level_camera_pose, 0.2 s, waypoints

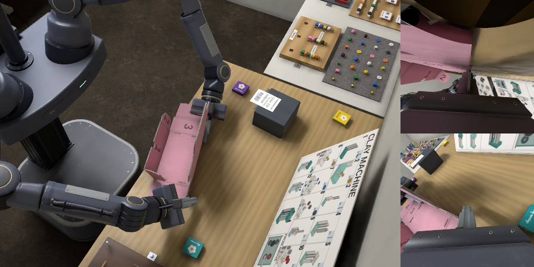R -21 1081 500, 66 61 43, 28 34 -90, 0. L 9 1095 727, -22 45 -86, 97 6 -22, 2. Base. Camera 1896, 0 83 56, 100 0 0
R495770375566561543528534410000 L502774432478545414597506478002 B500500500

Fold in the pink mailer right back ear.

R492770379566561543527534410000 L502774432478545413597506478000
